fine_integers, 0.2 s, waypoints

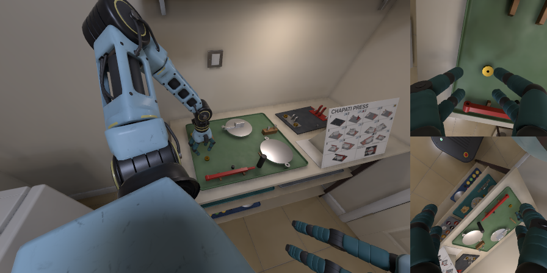R 263 -25 1157, 1 39 -92, -48 81 34, 112, tips 19 -66 131, 19 66 131, -19 66 131, -19 -66 131. L 291 445 918, -1 0 -100, 100 -4 -1, 42, tips 18 29 131, 19 -29 131, -19 -29 131, -19 29 131. Base. Head 60 46. Camera 93 71 1437, 35 60 -72, 87 -50 0
26336,-2547,115685,-7342,28895,5834,11170,1858,-6597,13110,1857,6583,13116,-1857,6583,13116,-1857,-6587,13114,29088,44534,91825,-22615,-21696,28,4154,1846,2861,13095,1857,-2913,13083,-1857,-2859,13128,-1857,2877,13094,0,0,0,10468,7982

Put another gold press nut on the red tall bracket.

26323,-2522,115689,-7343,28892,5843,11170,1859,-6583,13116,1857,6567,13122,-1857,6567,13123,-1857,-6567,13123,30049,41595,91548,-26429,-17023,38,4160,1846,2838,13098,1857,-2883,13082,-1857,-2872,13124,-1857,2833,13090,-11,0,0,10466,7982
